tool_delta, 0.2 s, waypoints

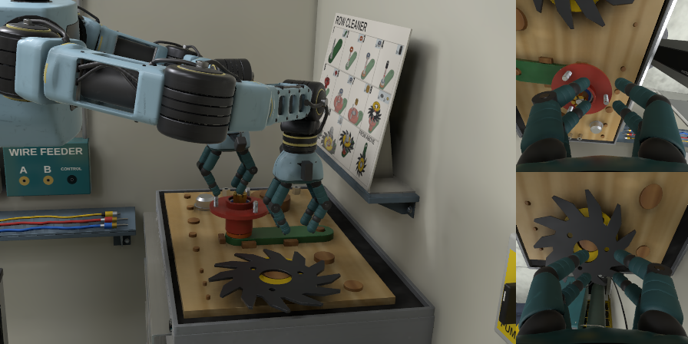R 82 424 1060, 0 100 -3, 97 1 26, 31, tips 18 -24 131, 19 24 131, -19 23 131, -19 -24 131. L -50 408 1208, -2 100 5, -95 0 -32, 32, tips 18 24 131, 19 -24 131, -19 -24 131, -19 23 131. Base. Camera 563, 1 30 95, 100 -4 0

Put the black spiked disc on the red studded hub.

R445523532500511445501t500500500i500500500m500500500r500500500 L570524522501514447501t500500500i500500500m500499500r500500500 B500500500
